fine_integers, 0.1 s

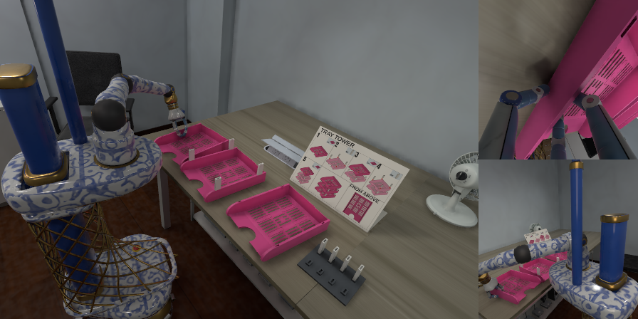R 422 403 33, 16 -43 -89, 30 -84 45, 15, tips 0 -24 147, 8 5 147, -10 6 147. Base. Camera 47 -951 822, 41 72 -56, 89 -44 10
42218,40314,3284,26367,4528,1168,1458,0,-2403,14678,792,548,14719,-1044,631,14687,0,0,0

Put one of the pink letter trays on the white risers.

42207,40332,3271,26362,4533,1171,0,0,-2396,14661,371,188,14698,-544,331,14687,-3,19,1
